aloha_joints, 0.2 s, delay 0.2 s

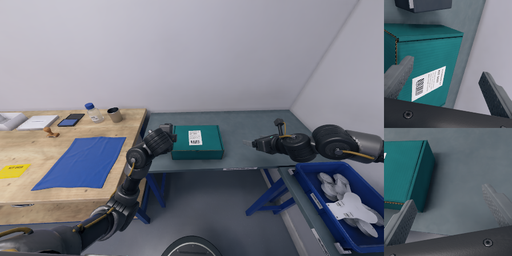R joints 85 63 -99 127 -34 -39 -68, 556 -281 1053, 72 27 -64, 35 -94 0, 90. L joints 25 3 -22 125 -30 -103 -38, 561 127 1059, 75 1 -66, 66 1 75, 90. Torso joints 822. Base. Camera 133 3 1523, 72 3 -69, 4 -100 0
[0.432, 0.059, -0.392, 2.180, -0.528, -1.800, -0.666, 0.82, 1.481, 1.105, -1.736, 2.222, -0.593, -0.680, -1.182, 0.82, 0.822, 0.000, 0.000, 0.000]

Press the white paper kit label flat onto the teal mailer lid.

done
